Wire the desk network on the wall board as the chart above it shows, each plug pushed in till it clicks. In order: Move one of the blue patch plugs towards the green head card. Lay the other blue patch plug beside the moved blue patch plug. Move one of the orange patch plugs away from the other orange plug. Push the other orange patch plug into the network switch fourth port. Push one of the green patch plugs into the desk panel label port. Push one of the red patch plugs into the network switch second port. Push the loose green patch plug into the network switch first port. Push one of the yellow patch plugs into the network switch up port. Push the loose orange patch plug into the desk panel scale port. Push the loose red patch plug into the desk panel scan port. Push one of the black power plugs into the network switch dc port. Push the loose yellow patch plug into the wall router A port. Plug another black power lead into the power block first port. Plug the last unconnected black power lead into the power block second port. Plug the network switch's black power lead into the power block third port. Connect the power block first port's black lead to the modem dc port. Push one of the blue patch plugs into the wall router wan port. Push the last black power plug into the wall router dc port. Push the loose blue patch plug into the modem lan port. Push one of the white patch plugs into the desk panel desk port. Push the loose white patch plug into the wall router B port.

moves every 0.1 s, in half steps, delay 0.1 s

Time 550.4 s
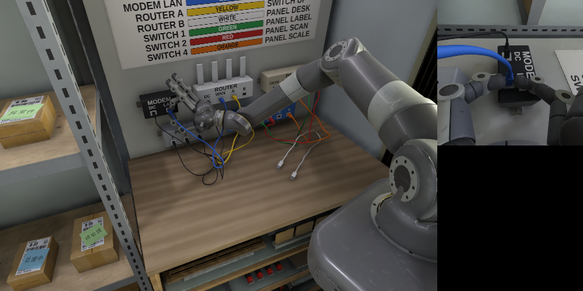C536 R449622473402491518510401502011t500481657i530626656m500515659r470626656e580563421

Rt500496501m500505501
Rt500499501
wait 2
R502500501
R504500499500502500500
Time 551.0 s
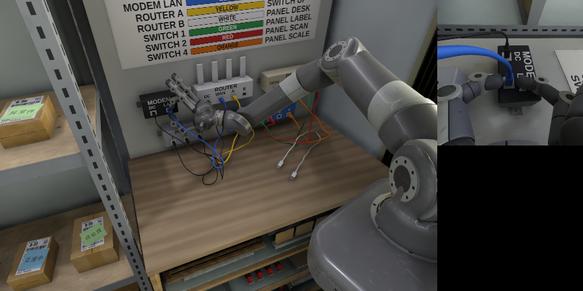C536 R449622473402491518510401502021t500477658i530625657m500521660r470625657e580563421

R506500500500508500500
R511498497498518499500
R523496488499526497500
R531492474500532494500
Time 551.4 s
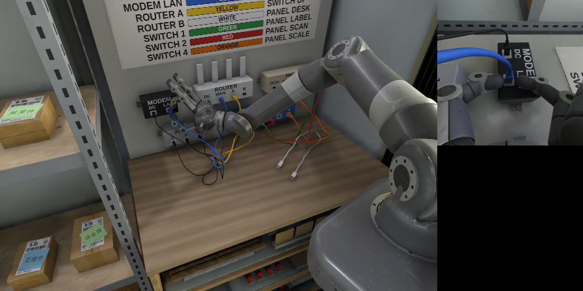C536 R451622473404491525510401502021t500477658i530625657m500521660r470625657e582562421

R537488457504532487500
R536482440507526479500
R529478427511514470500
R519474426514502462500
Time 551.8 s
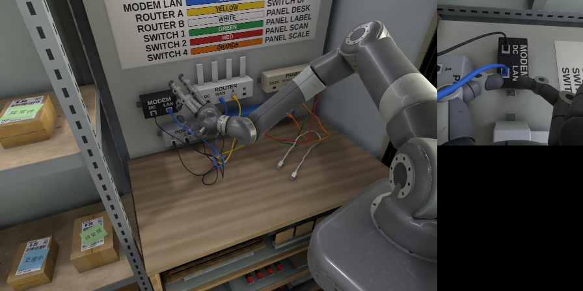C536 R459619465411499546500400499021t500477658i530625657m500521660r470625657e590551419

R509474438514494456500e481376452
R502476446514488454500e487390448
R499476449511482451500e490394438
R497472449509480444500e482388423
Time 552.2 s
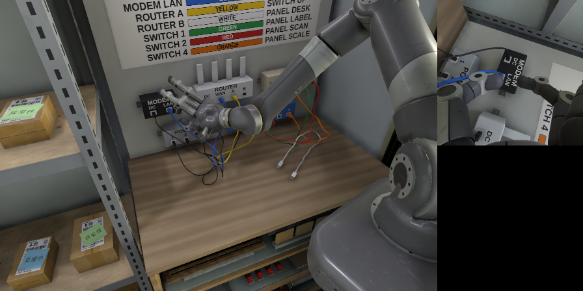C536 R462615450413522544469406487021t500477658i530625657m500521660r470625657e587526410

R495470448508480440500e467386412
R493474448504480440500e447394402
R493478454500484446500e432410397
R494480467500490458500e435434413
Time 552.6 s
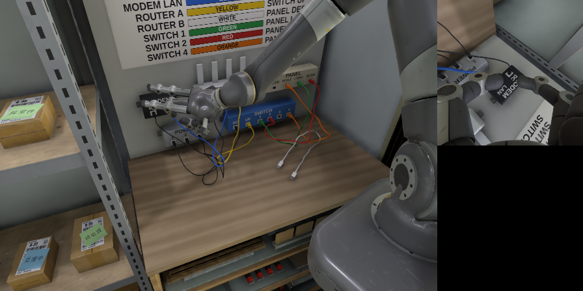C536 R461610439424556534436428474021t500477658i530625657m500521660r470625657e580503391

R494482479500494473500
hold
R500496500499500496500
hold
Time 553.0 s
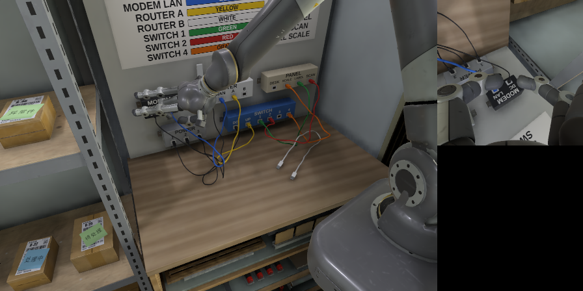C536 R461607433436571530423443470021t500477658i530625657m500521660r470625657e570493378

R500500500
hold
hold
hold
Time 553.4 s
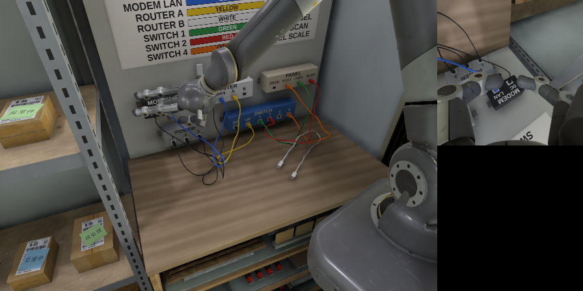C536 R461607433437571530423444470021t500477658i530625657m500521660r470625657e570493377

hold
R499500502
hold
hold
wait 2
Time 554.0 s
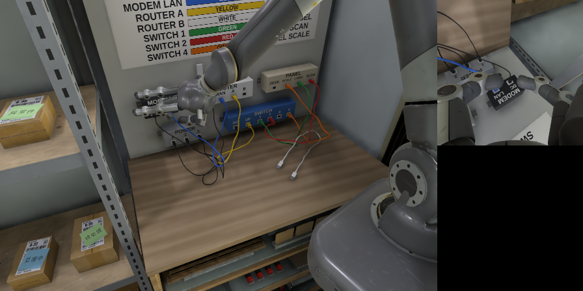C536 R461607433437571530423444470021t500477658i530625657m500521660r470625657e570493378

hold
hold
hold
Re495498494
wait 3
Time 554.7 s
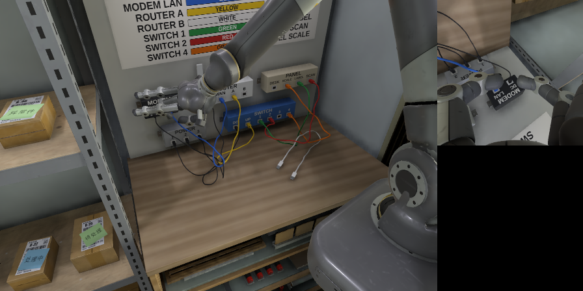C536 R461607434437571530423444470021t500477658i530625657m500521660r470625657e569493377

Re495498494
hold
R501500498
hold
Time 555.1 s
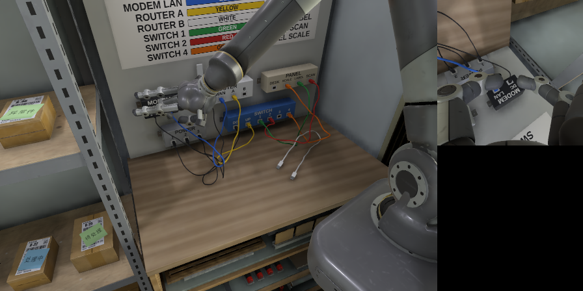C536 R461607434437571530423444470021t500477658i530625657m500521660r470625657e569492377

Re494498494
hold
hold
Re494498494
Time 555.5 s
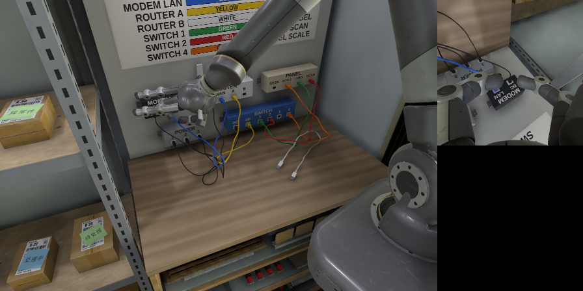C536 R461607433437571530423444470021t500477658i530625657m500521660r470625657e568492376

hold
Re492496493
hold
Re488496490
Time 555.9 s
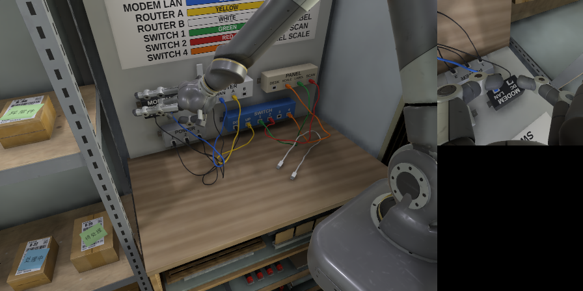C536 R461607433437571530423444470021t500477658i530625657m500521660r470625657e567491375

Re486496485
Re484496484
Re482494484
Re480494483
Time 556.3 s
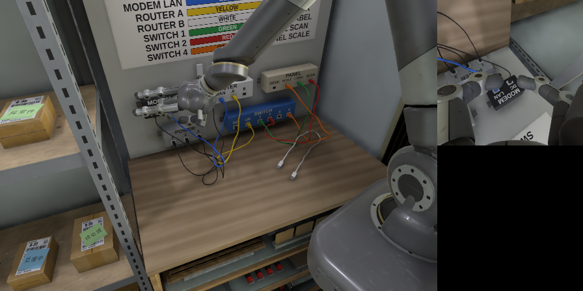C536 R461607433437571530423444470021t500477658i530625657m500521660r470625657e564491372

Re481496481
Re479496481
Re479496481
Re477496480
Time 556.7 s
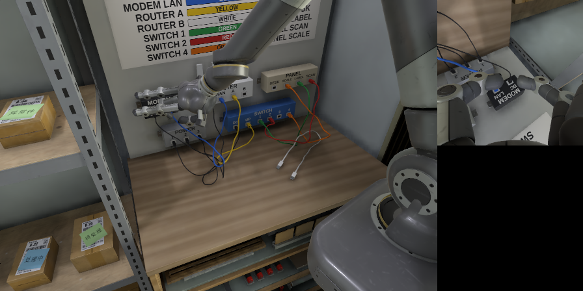C536 R461607433436571530423444470021t500477658i530625657m500521660r470625657e560489368

Re477498480
Re479498481
Re479498481
Re479500481
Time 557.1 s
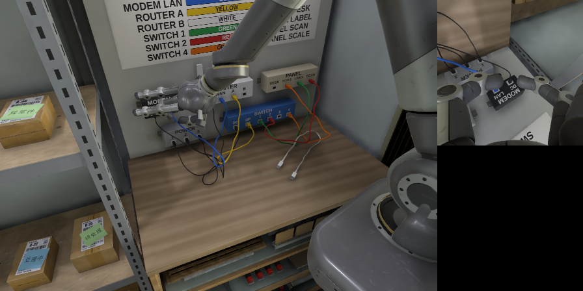C536 R461607433436571530423444470021t500477658i530625657m500521660r470625657e555489363

Re479500481
Re477500480
R500500500e477500480
Re479502481
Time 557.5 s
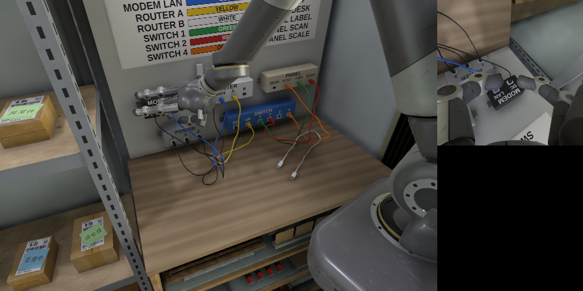C536 R461607433436571530423444470021t500477658i530625657m500521660r470625657e550488359

R510498503501492498500e485502487
R527498508499478496500e497502501
R552498514499460489500
R579496521500442485500
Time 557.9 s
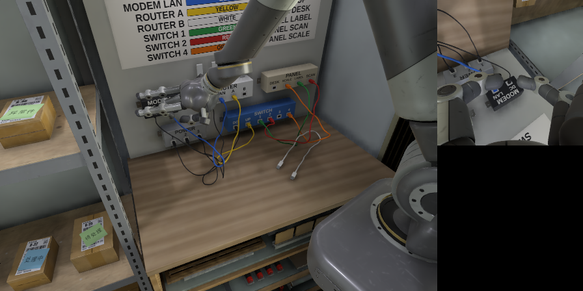C536 R463607434435572525425445464021t500477658i530625657m500521660r470625657e547489357

R599498525502428482500
R609504526503420478500
R615508528505418476500
R615512528507416477500
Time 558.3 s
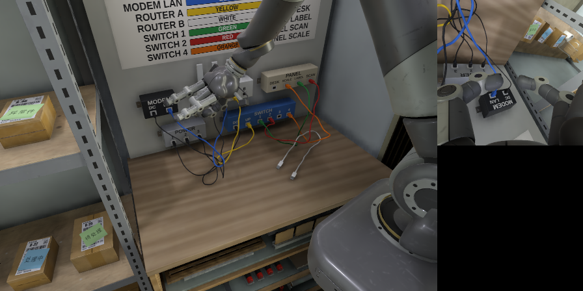C536 R484607438441581494447456428021t500477658i530625657m500521660r470625657e550492367

R615512528510416480500
R615514528514418483500
R613516527517420484500
R607520525519422487500
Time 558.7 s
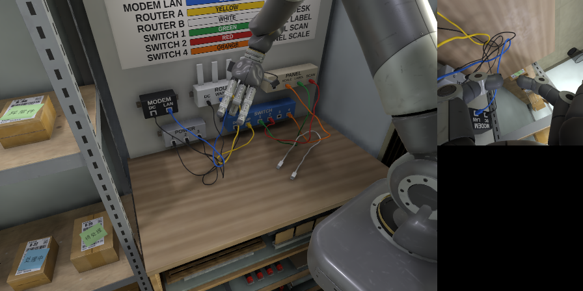C536 R510610443466590472496469405021t500477658i530625657m500521660r470625657e551499378

R596532522518430491500
R582548519515440492500
R568564517514450496500
R556578515513460498500
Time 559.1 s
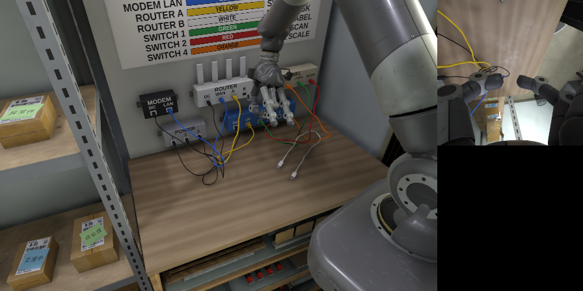C536 R532617448488595471544479413021t500477658i530625657m500521660r470625657e551502383

R551584512513464498500
R549586511511464499500
R549582511510466501500
R546580512512468502500e510522528
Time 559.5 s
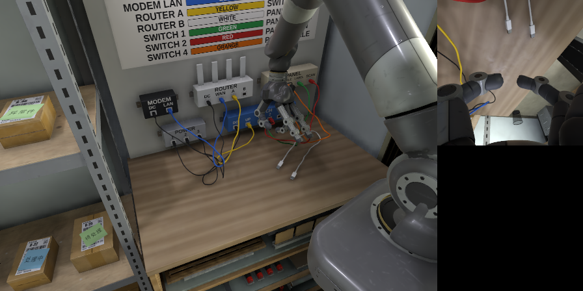C536 R544635451496597477569486429021t500477658i530625657m500521660r470625657e551508389

R537566509510472501500e512518523
R526546504508482500500
R514526502506490502500
R506510502
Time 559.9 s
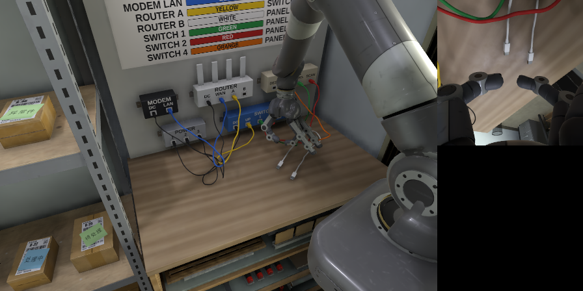C536 R553649453499598482582490443021t500477658i530625657m500521660r470625657e553512394

hold
hold
hold
hold
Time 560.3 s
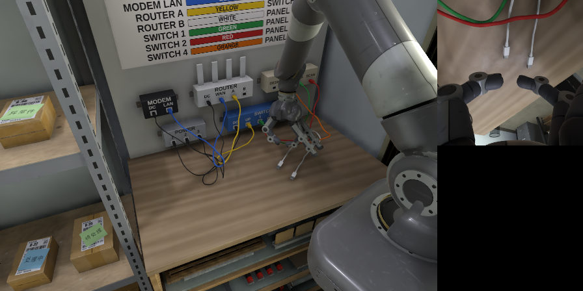C536 R554650454499599484583492445021t500477658i530625657m500521660r470625657e553513395

hold
hold
R499500497
hold
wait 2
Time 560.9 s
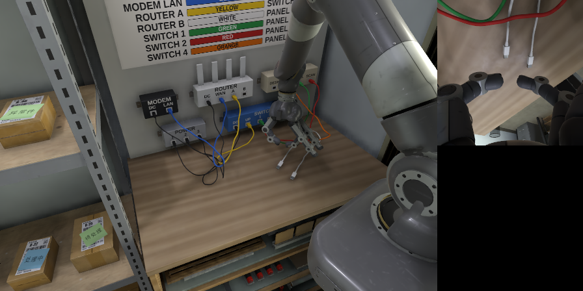C536 R554650453499599484583492444021t500477658i530625657m500521660r470625657e553512394

R506508494500498500500
R515520486
R522534476500496500500e491508503
R530546470502494501500e487512507
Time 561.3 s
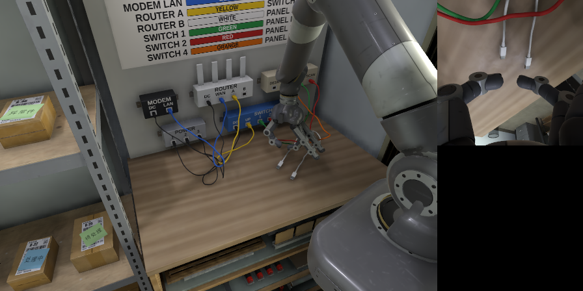C536 R556653451499599484583492445021t500477658i530625657m500521660r470625657e553513395

R532552466502494501500
R534552465502494501500
R530554470500494500500
R522554477500496500500
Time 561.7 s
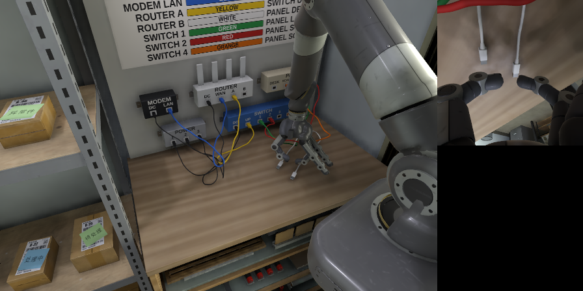C536 R563665443499599484586493450021t500477658i530625657m500521660r470625657e553516397

R510548487
R504540495
R502526501
R500512500
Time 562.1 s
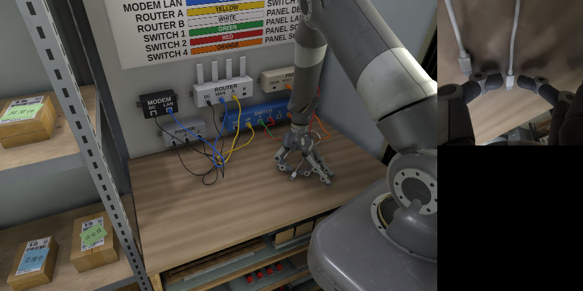C536 R565675441500599484587492451021t500477658i530625657m500521660r470625657e554522402

hold
hold
R500500500
R500502500
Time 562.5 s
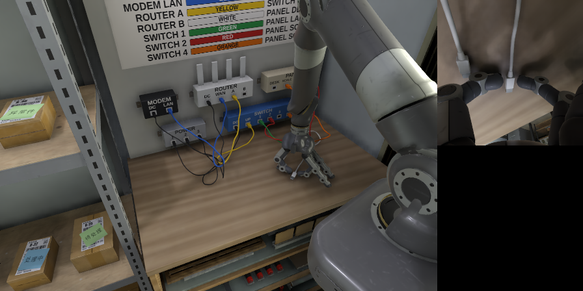C536 R565676441500599484587493451021t500477658i530625657m500521660r470625657e554523403

Rt500505500m500496500
Rt500506500m500495500
Rm500495500
Rt500504500m500495500
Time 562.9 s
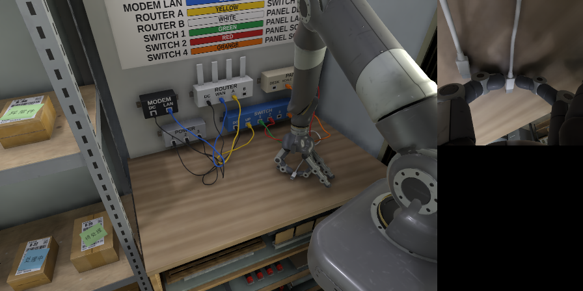C536 R565676441500599484587493451013t500481658i530625657m500517660r470625657e554523403

Rt500503500m500499500
Rt500499499i500499501m500498499r500499501
Rt500499498i500496504m500498498r500496504
Rt500501499i500494505m500495498r500494505
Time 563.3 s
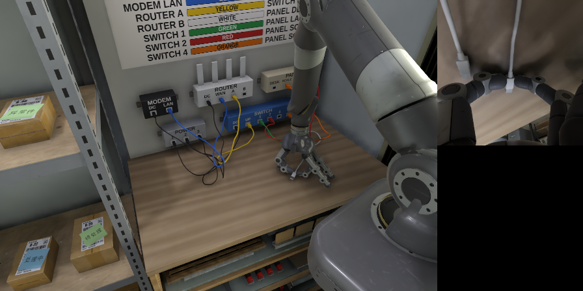C536 R565676441500599484587493451011t500482658i530625657m500516660r470625657e554523403

Ri500494505r500494505
Ri500495504m500497500r500495504
R500502500t500502499i500495504r500495504
Rm500498499r500495503
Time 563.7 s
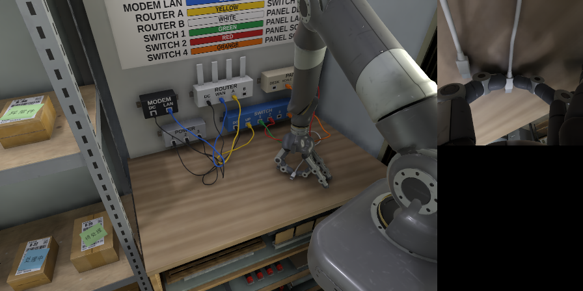C536 R565676441500599484587493451009t500482658i530618663m500515660r470618663e554523403

R500504500i500497502
R500506500i500498501r500497502
Ri500498501r500497502
Ri500497502
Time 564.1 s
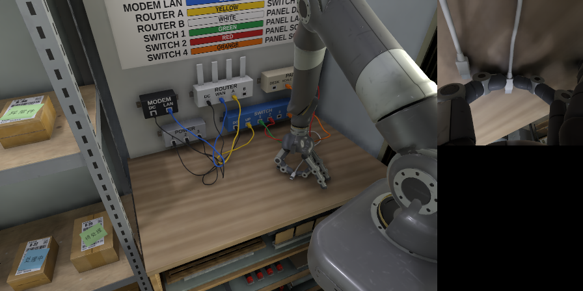C536 R565677441500599484587493451009t500482657i530613666m500514659r470613666e554523403

R501504498
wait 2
R500504500t500506497m500491496r500501500
R500502500t500513493i500498501m500481489r500499501
R500496500t500520488i500495503m500471481r500494504
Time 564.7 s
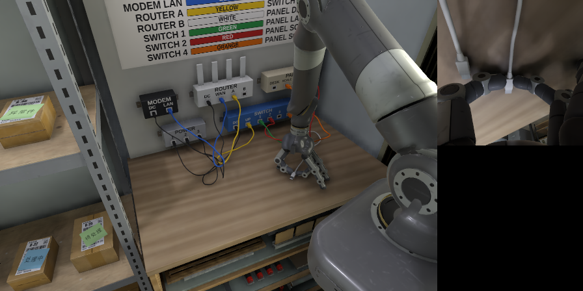C536 R565677441500599484587492451009t500482657i530612667m500514659r470611667e554523403

R500484500t500520487i500492505m500471481
R500462500t500521486i500492505r500493504
R501448498i500492505m500470479r500493504
R501452498i500493504r500494503
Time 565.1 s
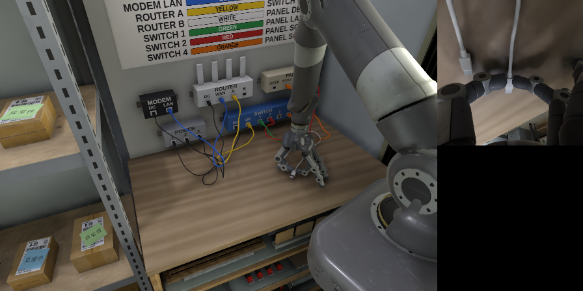C536 R565673441500599484587493451007t500483658i530605671m500513659r470605671e554520401

R500466500r500494503
R500482500
Ri500498501m500470479r500495502
hold
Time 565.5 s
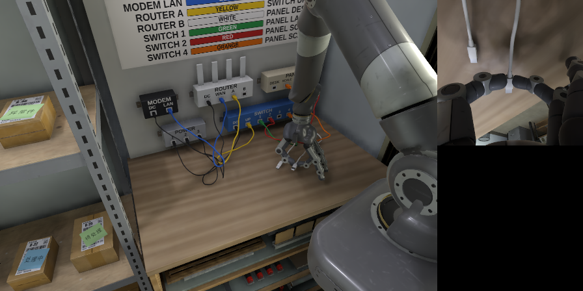C536 R565665441499599485587493451007t500483658i530599675m500513659r470598675e554515397

hold
R500508500
R500520500
R500534500
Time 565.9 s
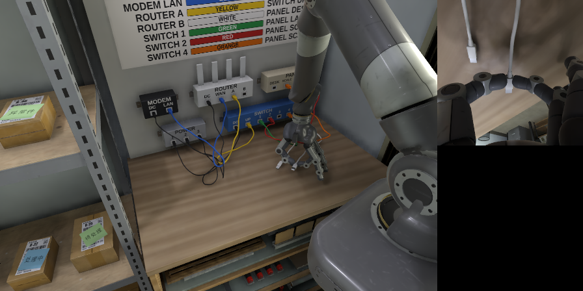C536 R565665441500599484587493451007t500483658i530598675m500513659r470595676e554515397

R499542502e508526521
R499540502e511524520
R500530500e503520516
R499520497e500512508
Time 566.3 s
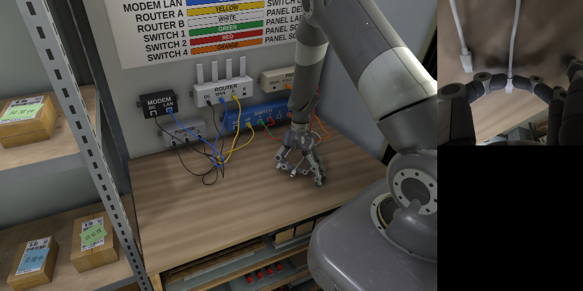C536 R565674441500599484587492451007t500483658i530598675m500513659r470595676e555521402

R499512497e501508504
Re507504504
hold
hold
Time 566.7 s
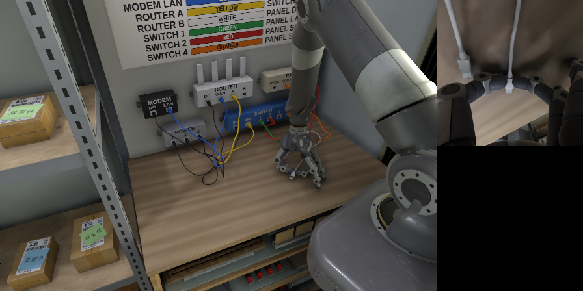C536 R565676441502599484587491451007t500483658i530600674m500513659r470595676e553523402

Rt500518488i500495502m500474484r500498501
Rt500515490i500494503m500479488r500496502
R503508499t500512493i500492504m500484492r500494503
R501510498t500508494i500491504m500489495r500494502
